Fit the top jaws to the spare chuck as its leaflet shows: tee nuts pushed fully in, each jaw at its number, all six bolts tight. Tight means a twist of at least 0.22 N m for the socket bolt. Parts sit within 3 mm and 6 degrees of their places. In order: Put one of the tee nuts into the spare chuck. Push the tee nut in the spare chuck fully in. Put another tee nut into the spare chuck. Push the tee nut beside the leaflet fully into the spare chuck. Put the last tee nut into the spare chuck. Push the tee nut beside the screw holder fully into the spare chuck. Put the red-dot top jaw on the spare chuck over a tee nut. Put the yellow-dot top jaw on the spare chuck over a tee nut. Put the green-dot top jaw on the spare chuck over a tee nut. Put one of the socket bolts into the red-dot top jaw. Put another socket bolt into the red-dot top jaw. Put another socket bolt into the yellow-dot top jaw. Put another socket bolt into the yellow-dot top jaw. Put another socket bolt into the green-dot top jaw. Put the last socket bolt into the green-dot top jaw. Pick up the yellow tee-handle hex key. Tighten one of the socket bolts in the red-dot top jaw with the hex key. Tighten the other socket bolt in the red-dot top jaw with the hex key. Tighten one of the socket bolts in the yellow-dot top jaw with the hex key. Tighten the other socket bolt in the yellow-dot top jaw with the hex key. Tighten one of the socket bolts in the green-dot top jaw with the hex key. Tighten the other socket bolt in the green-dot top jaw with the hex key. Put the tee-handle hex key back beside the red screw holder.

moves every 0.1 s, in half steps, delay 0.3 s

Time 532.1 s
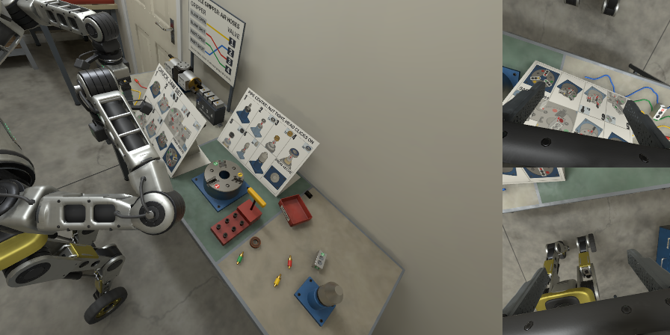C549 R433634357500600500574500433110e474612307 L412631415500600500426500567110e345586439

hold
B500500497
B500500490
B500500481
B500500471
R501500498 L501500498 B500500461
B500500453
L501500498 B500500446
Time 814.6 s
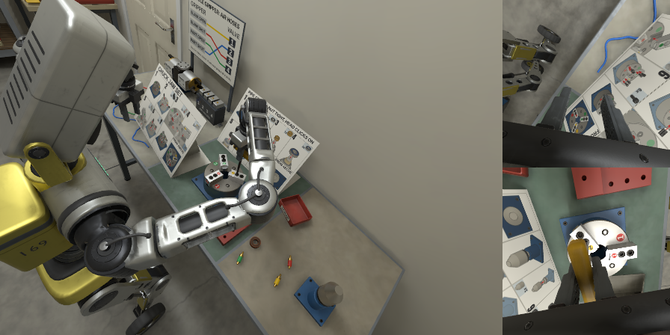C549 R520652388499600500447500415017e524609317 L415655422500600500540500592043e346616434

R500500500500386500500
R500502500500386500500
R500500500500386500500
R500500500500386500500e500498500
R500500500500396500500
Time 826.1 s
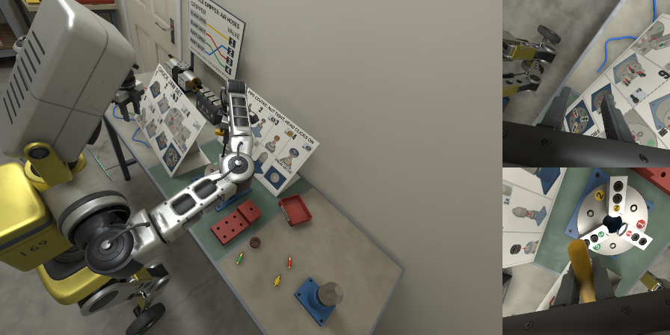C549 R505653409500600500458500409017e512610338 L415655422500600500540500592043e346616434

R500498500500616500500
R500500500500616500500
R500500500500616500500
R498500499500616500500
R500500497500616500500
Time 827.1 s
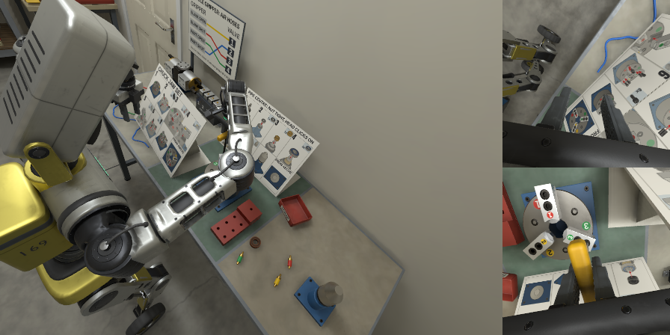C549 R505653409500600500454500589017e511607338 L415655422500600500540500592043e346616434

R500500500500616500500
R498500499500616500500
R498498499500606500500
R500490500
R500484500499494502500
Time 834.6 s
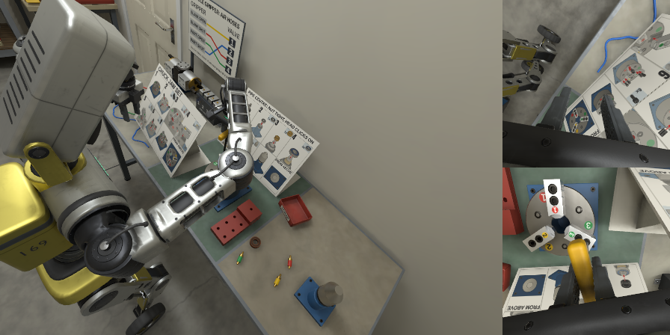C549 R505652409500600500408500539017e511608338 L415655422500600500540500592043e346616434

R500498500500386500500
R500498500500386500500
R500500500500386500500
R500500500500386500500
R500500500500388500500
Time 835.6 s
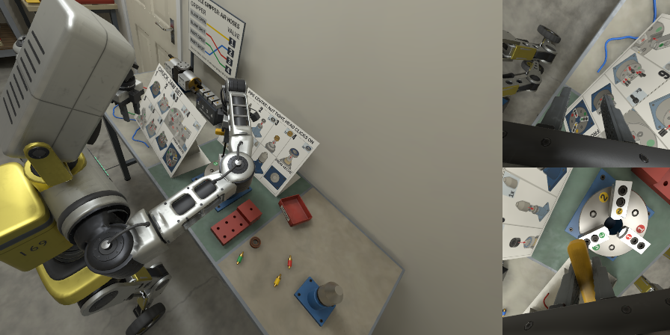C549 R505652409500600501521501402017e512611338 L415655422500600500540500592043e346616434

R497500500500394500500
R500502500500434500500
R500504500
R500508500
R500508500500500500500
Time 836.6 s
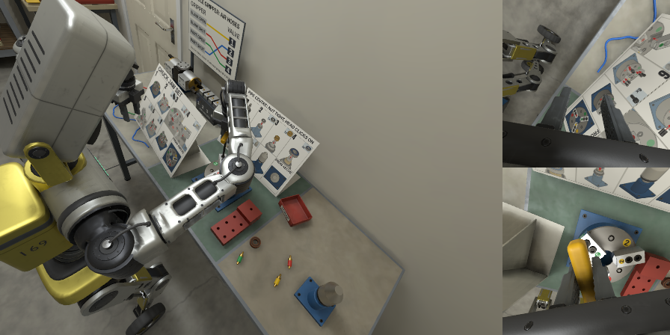C549 R505654409500600500595500470017e512613339 L415655422500600500540500592043e346616434

R500500500500598500500
R500498500500614500500
R500498500500616500500
R500498500502616501500
R500498500502616501500
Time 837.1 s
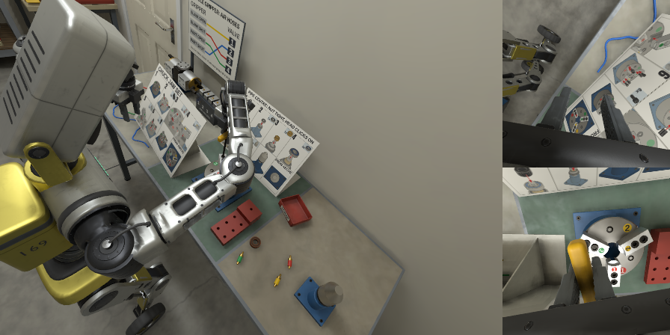C549 R505654409500600500554500416017e512612339 L415655422500600500540500592043e346616434

R500500500500616500500
R500500500500616500500
R500498500500616500500e498488499
R500498500500616500500
R500500500500616500500
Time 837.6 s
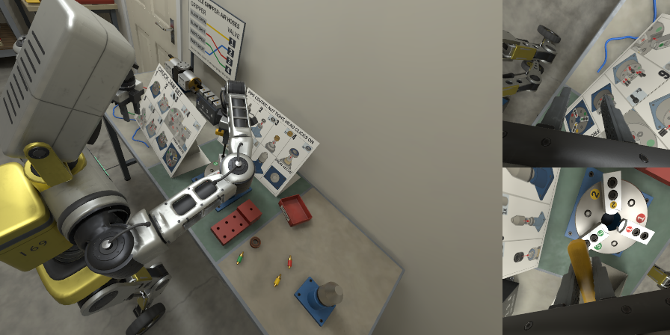C549 R505654409500600500458500409017e512612338 L415655422500600500540500592043e346616434

R500500500500616500500
R500500500500616500500
R498500499500616500500
R500498497500616500500
R501498498500616500500
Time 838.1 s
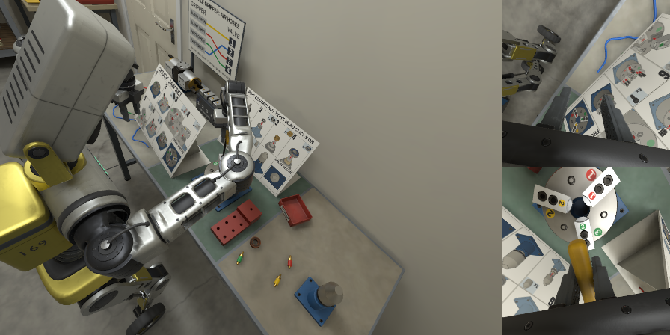C549 R505654409500600500400500509017e512610338 L415655422500600500540500592043e346616434

R500500500498616499500
R500500500498616499500
R500500500500616500500
R500500500500616500500
R498500499498616499500
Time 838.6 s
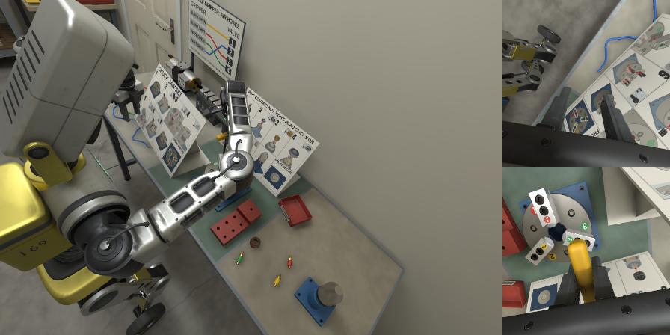C549 R505654409500600500454500589017e511608338 L415655422500600500540500592043e346616434

R498500499498616499500
R500498500500616500500
R500498500500606500500
R500490500
R500484500500494500500
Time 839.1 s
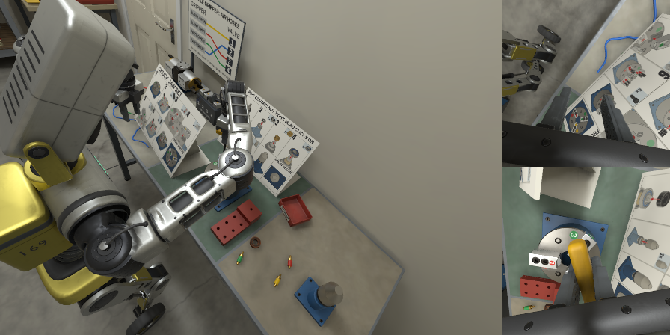C549 R505654409500600500559500581017e511607338 L415655422500600500540500592043e346616434

R498488499500438500500
R500496500500402500500
R500500500500390500500
R500500500500388500500
R501500498500388500500
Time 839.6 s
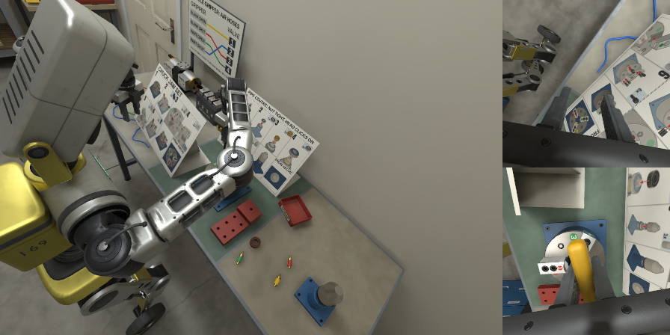C549 R505652409500600500544500590017e511606338 L415655422500600500540500592043e346616434

R501500498500388500500
R500500500500386500500
R499500502500386500500
R500500500500386500500
R500500500500386500500
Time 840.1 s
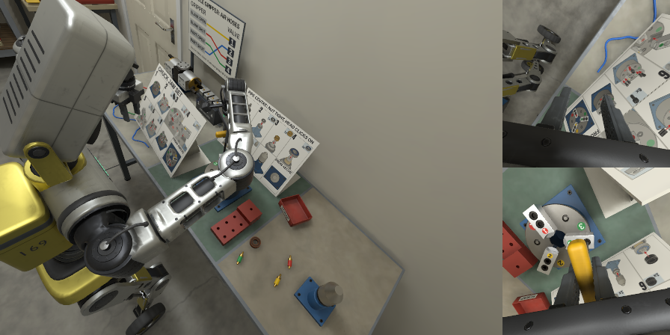C549 R505652409500600500441500581017e511608338 L415655422500600500540500592043e346616434

R500500500500386500500
R500500500500386500500
R500498500500388500500
R500498500500388500500
R500500500500386500500
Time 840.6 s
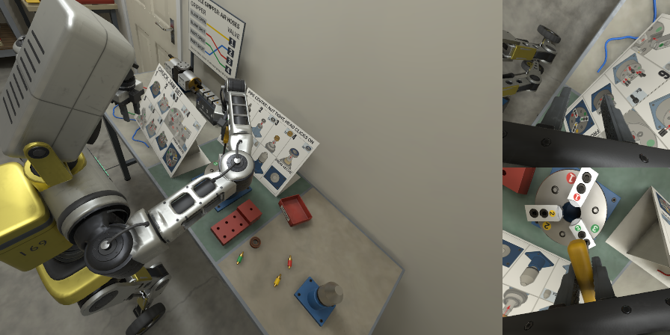C549 R505652409500600500401500485017e511610338 L415655422500600500540500592043e346616434

R500500500500386500500
R500500500500386500500
R500500500500386500500
R500500500500386500500
R500500500500386500500
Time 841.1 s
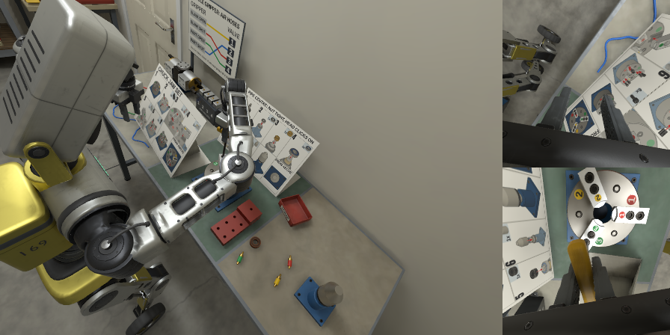C549 R505652409500600501478501402017e512611338 L415655422500600500540500592043e346616434

R500500500498388499500
R499498502498388499500
R499498502500386500500
R500500500500394500500
R501504498500434500500
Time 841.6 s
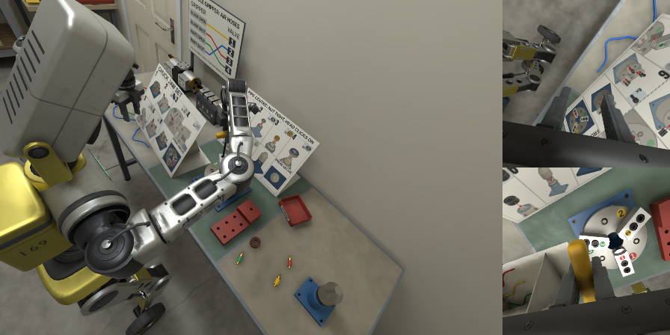C549 R505652409500600500576500435017e511612339 L415655422500600500540500592043e346616434

R500506500
R500508500
R500508500500500500500
R500506500
hold
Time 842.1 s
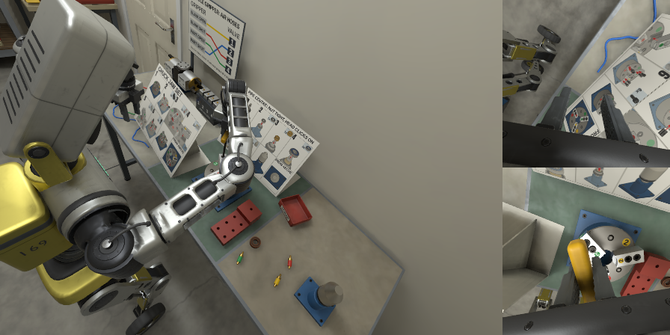C549 R505653409500600500595500470017e512613339 L415655422500600500540500592043e346616434

hold
hold
R500498500500548500500
R500498500500598500500
R500500500500614500500
R500500500500616500500
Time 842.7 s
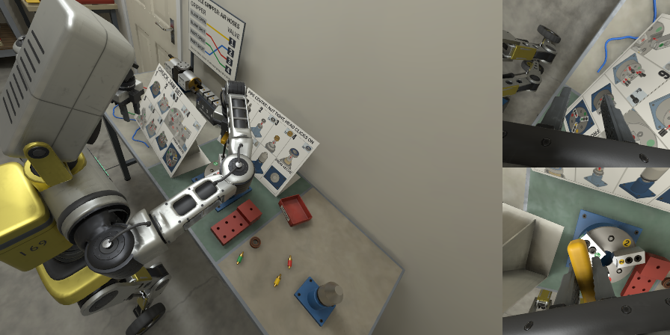C549 R505654409500600500590500456017e512613339 L415655422500600500540500592043e346616434

R500498500502616501500
R500498500502616501500
R500500500500616500500
R500500500500616500500e498490499
R500500500500616500500
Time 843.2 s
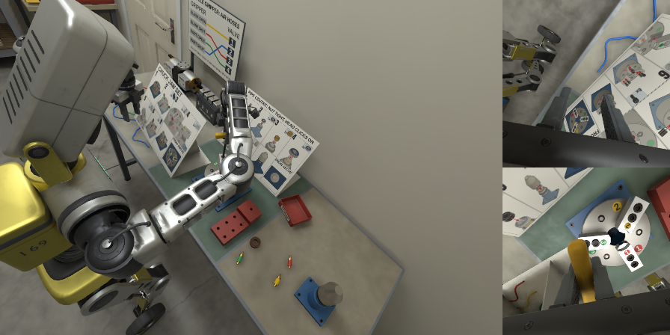C549 R505654409500600500501501400017e512612338 L415655422500600500540500592043e346616434

R500498500500616500500
R500498500500616500500
R498498499500616500500
R498500499501616498500
R500500500500616500500
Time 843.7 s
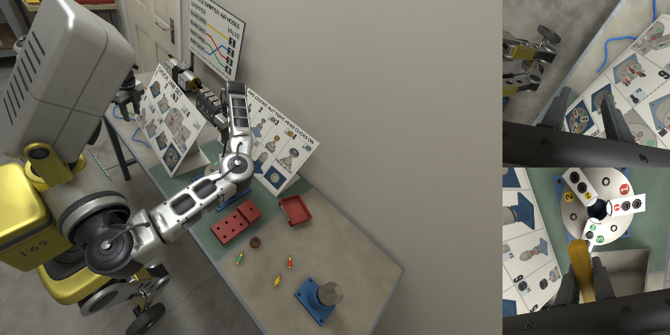C549 R505654409500600500411500455017e512611338 L415655422500600500540500592043e346616434

R500500500500616500500
R500498500500616500500
R500498500500616500500
R500500500500616500500
R500500500498616499500
